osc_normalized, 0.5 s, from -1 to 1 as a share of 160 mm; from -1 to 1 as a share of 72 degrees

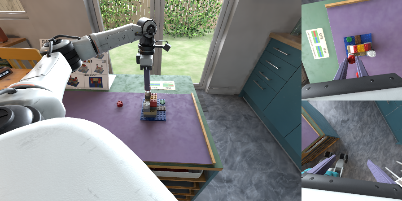R 360 -270 347, 0 0 -100, 0 -100 0, 128. L 477 477 131, 0 0 -100, -71 -71 0, 30. Base. Head 48 41. Camera 126 63 502, 51 56 -66, 74 -67 0

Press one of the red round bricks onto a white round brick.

[0.000, 0.000, 0.000, 0.000, 0.000, 0.000, -1.00, 0.004, 0.003, -0.014, 0.000, 0.000, 0.000, 0.99, 0.000, 0.000, 0.000, 0.000, 0.000]
